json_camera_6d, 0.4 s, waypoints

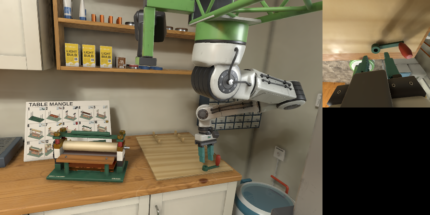R 217 246 973, 4 100 5, 88 -6 48, 42. Base. Camera 1423, 6 -97 -23
{"arm": {"position": [0.217, 0.246, 0.973], "rotation": [-0.477, -0.021, 0.878, 0.878, -0.062, 0.475], "gripper": 0.042}, "base": [0.000, 0.000, 0.000]}

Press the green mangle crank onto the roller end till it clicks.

{"arm": {"position": [0.215, 0.281, 0.981], "rotation": [-0.477, -0.021, 0.878, 0.878, -0.062, 0.475], "gripper": 0.042}, "base": [0.000, 0.000, 0.000]}
